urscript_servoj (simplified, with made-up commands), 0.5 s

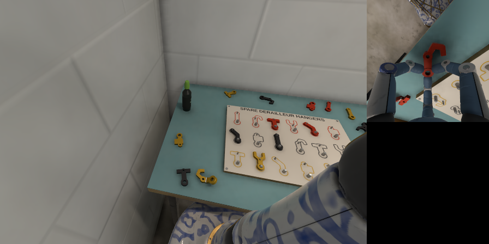R joints 55 0 -21 121 0 59 -77, 141 -323 998, 0 0 -100, 100 3 0, 17, tips 0 -17 131, 15 8 131, -14 8 131. Torso joints 485. Base. Camera 19 150 1508, 67 0 -74, -1 -100 0
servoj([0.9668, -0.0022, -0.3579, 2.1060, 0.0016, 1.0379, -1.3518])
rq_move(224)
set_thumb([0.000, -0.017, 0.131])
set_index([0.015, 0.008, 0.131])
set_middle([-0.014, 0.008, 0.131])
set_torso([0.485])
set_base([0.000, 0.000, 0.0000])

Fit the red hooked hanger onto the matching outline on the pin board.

servoj([0.8126, -0.0680, -0.1451, 2.0374, -0.0099, 1.1697, -0.2313])
rq_move(250)
set_thumb([0.000, -0.009, 0.126])
set_index([0.003, 0.001, 0.123])
set_middle([-0.003, 0.002, 0.123])
set_base([0.000, 0.000, 0.0001])
